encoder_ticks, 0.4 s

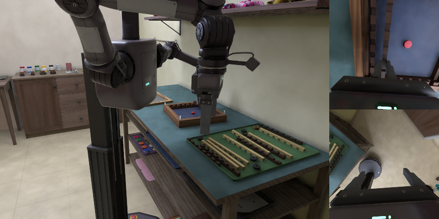R joints -12 138 20 105 -76 45 124, 433 -358 390, 0 0 -100, 0 -100 0, 110. L joints 70 96 -100 58 -65 19 1, 232 732 79, 2 -3 -100, -81 -58 0, 12. Torso joints 825. Base. Camera 495 -901 608, -29 90 -34, 95 31 0
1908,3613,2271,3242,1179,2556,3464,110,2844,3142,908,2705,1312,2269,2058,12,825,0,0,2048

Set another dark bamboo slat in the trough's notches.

1908,3613,2271,3242,1179,2556,3464,110,2831,3131,888,2697,1343,2286,2070,0,825,0,0,2048
